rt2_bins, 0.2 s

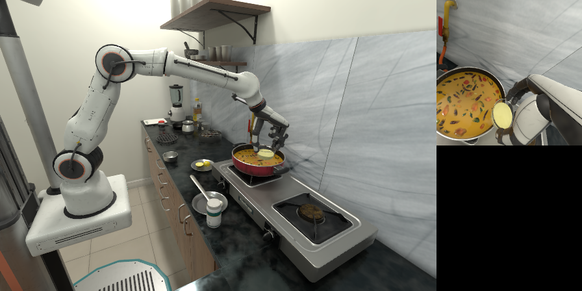R 752 -154 276, -1 -3 -100, 100 -7 -1, 75, tips 21 17 176, 34 114 178, 9 113 178, -14 60 79, -31 59 72. Camera 199 -756 611, 43 82 -39, 89 -46 2

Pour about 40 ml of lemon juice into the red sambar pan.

0 143 155 119 112 129 128 142 128 128 128 128 128 128 128 128 128 128 128 128 128 128 128
